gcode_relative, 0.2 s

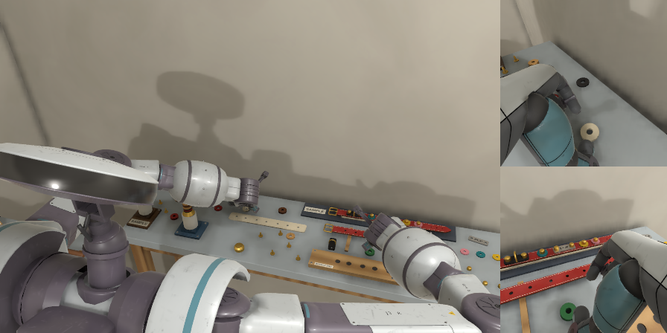R 757 -456 893, 30 32 -90, 74 -67 1, 29, tips 24 24 133, 24 92 135, 9 54 92. L 887 44 844, 40 -14 -91, -34 -94 0, 29, tips 24 -24 133, 25 -92 135, 9 -54 93. Camera -344 -437 1934, 78 28 -57, 29 -95 -7

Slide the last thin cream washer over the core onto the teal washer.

T1 G91 G1 X-0.6 Y-46.1 Z-5.9 A0.2 B0.0 C-4.6 S29.1
T2 G91 G1 X-0.2 Y0.1 Z-0.5 A0.0 B0.0 C0.0 S29.3
